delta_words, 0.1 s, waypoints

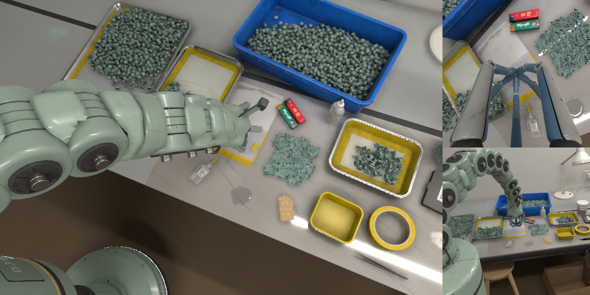R -4 752 359, 22 89 40, -43 45 -78, 7, tips 0 -9 191, 7 -2 190, 6 8 190, -6 8 190, -8 -3 191. Camera 808, -8 92 38, 100 8 0

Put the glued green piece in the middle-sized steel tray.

R right 1 up 5 tipaway 0 open 2t500498500i503499501m502503501r501498501l498499500
